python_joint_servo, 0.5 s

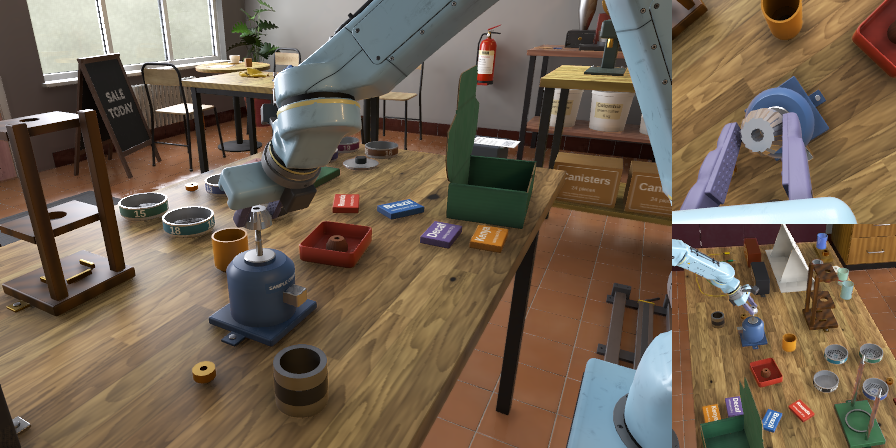R joints -6 19 15 113 -70 39 -100, 580 91 158, 56 -23 -79, -39 -92 -1, 36. Torso joints 410. Camera 181 581 401, 48 -79 -39, -86 -52 -1
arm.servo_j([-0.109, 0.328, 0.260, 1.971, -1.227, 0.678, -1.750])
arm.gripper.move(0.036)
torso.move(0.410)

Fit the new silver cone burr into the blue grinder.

arm.servo_j([-0.116, 0.335, 0.254, 1.978, -1.245, 0.669, -1.722])
arm.gripper.move(0.025)
